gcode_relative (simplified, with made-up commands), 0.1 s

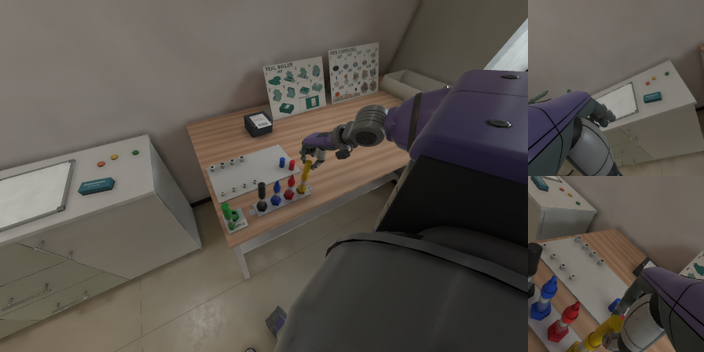R 286 -449 158, 3 0 -100, 100 -4 3, 9, tips 15 30 124, 16 63 126, 7 45 63, -10 42 56. L 447 265 445, 0 0 -100, -100 0 0, 96, tips 15 12 123, 21 -106 124, 4 -106 125, -13 -107 122. Base. Head -45 50. Camera 102 -54 579, 45 -45 -77, -71 -71 0

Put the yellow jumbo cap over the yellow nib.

T1 G91 G1 X-0.5 Y0.2 Z-4.6 A0.0 B0.0 C0.0 S0.0
